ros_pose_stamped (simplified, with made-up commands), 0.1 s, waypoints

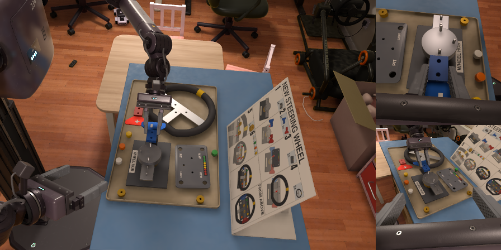R 316 -326 261, 51 75 -41, 86 -45 25, 110. L 441 -27 90, 0 -73 -68, -100 1 0, 31. Base. Camera 520 -713 919, 3 66 -75, 100 4 8
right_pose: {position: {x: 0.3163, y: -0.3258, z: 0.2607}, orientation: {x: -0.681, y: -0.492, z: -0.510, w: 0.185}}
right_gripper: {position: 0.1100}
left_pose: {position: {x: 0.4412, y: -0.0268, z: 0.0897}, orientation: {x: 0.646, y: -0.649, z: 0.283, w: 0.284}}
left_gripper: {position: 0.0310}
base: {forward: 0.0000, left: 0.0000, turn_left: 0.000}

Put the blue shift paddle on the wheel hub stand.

right_pose: {position: {x: 0.3164, y: -0.3259, z: 0.2606}, orientation: {x: -0.681, y: -0.492, z: -0.510, w: 0.185}}
left_pose: {position: {x: 0.4407, y: -0.0261, z: 0.0770}, orientation: {x: 0.645, y: -0.648, z: 0.285, w: 0.286}}
left_gripper: {position: 0.0000}
base: {forward: 0.0003, left: -0.0002, turn_left: 0.000}
